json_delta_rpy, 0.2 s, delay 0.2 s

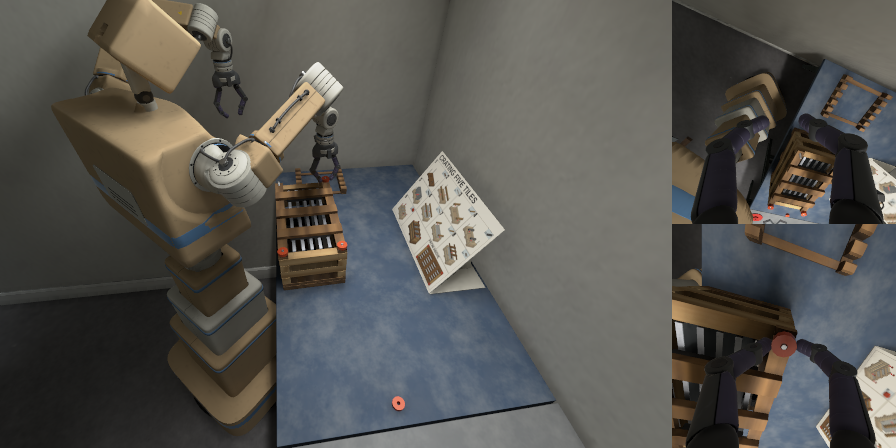R 468 -155 174, 0 0 -100, 87 -50 0, 26, tips 0 -22 146, 0 21 147. L 380 209 350, 0 0 -100, 94 -34 0, 34, tips 0 26 146, 0 -25 146. Base. Camera -279 -758 821, 59 44 -68, 61 -79 2

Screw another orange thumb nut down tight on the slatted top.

{"right": {"position": {"x": -0.1, "y": 0.2, "z": -0.9}, "rotation": {"roll": -0.1, "pitch": -0.2, "yaw": -19.7}, "grip": 0.07, "thumb": {"thumb_x": 0.0, "thumb_y": -1.4, "thumb_z": 0.6}, "index": {"index_x": 0.0, "index_y": 1.7, "index_z": 1.5}}}
